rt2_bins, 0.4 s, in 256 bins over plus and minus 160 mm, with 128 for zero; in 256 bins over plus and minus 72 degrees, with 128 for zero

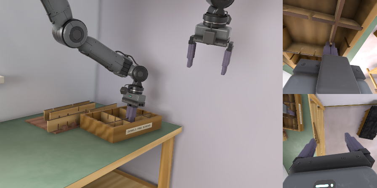R 521 -37 336, 12 19 -97, 56 -82 -9, 94. L 488 348 42, -16 -4 -99, 27 -96 0, 5. Base. Camera -81 -644 420, 52 83 -22, 86 -51 8

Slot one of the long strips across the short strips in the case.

0 128 128 128 128 128 128 0 130 128 131 129 126 128 190 128 128 128
